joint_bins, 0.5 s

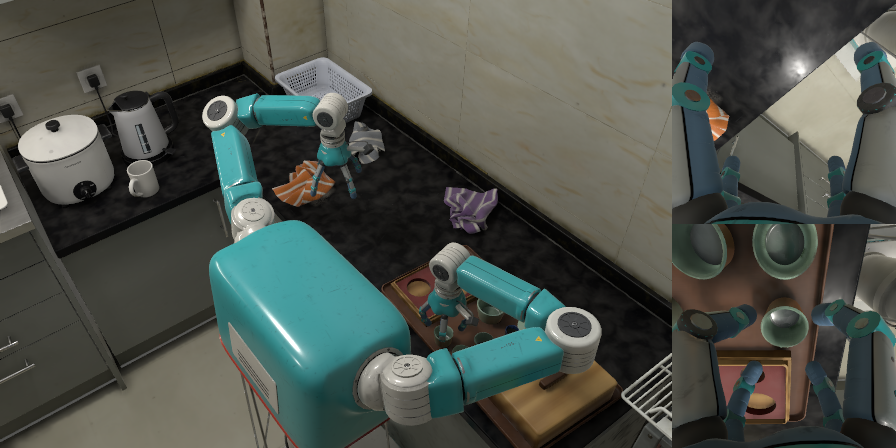R joints 89 44 -74 126 90 -87 -29, 332 -96 73, 0 0 -100, -64 77 0, 61, tips 0 -37 123, 38 0 124, 0 37 123, -38 0 124. L joints 94 94 -60 127 -62 99 -32, 339 331 242, 0 1 -100, 0 -100 -1, 126, tips 0 73 123, 73 0 123, 0 -73 123, -73 0 123. Torso joints 302. Base. Camera -329 -707 1259, 39 61 -69, 81 -59 -7

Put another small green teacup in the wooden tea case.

119 124 119 126 113 133 129 124 128 128 128 128 128 128 128 128 128 128 128 128 128 128 128 128 128 128 128 255 128 128 128 128 128 128 128 128 128 128 128 128 128 128 128 128
